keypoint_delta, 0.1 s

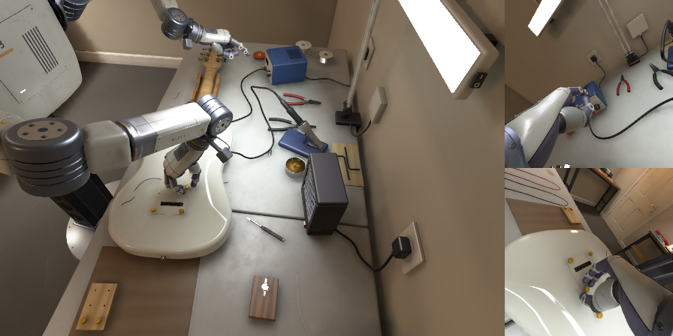R -176 634 429, 0 100 0, -88 0 -47, 18, tips 15 30 124, 23 63 126, 6 63 126, -10 40 66, -21 39 59. L -79 579 938, 36 93 9, -90 37 -22, 0, tips 33 -78 94, 29 -110 121, 5 -40 64, -10 -37 59, -22 -37 54. Base. Camera 716, 0 79 61, 100 0 0

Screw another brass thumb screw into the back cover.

R500501501491499495509499505t500505500i500494500m500494500r500500500l500500500 Lt500500500i500500500m500500500r500500500l500500500 B500500500
